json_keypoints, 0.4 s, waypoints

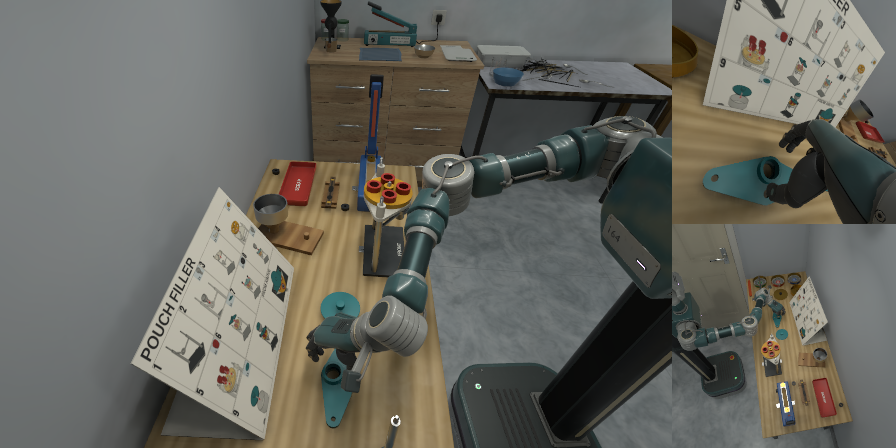R 632 97 62, 1 -1 -100, 82 -57 1, 55, tips 15 12 124, 23 82 126, 7 82 125, -10 40 66, -21 39 59. Base. Camera 639 461 734, -3 -76 -65, -100 3 0
{"arm": {"points": [631.3, 97.8, 182.4, 601.5, 118.4, 62.0, 663.3, 75.8, 62.8], "thumb": [15.0, 11.9, 124.5], "index": [23.4, 81.9, 125.6], "middle": [6.5, 81.9, 125.3], "ring": [-10.1, 40.1, 65.9], "little": [-21.3, 39.5, 59.5]}, "base": [0.0, 0.0, 0.000]}

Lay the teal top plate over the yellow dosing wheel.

{"arm": {"points": [629.4, 94.6, 144.0, 598.5, 115.7, 23.9, 660.6, 72.8, 24.1], "thumb": [15.1, 11.6, 124.5], "index": [23.3, 82.1, 125.6], "middle": [6.5, 82.4, 125.3], "ring": [-10.1, 40.0, 66.1], "little": [-21.0, 39.5, 59.5]}}
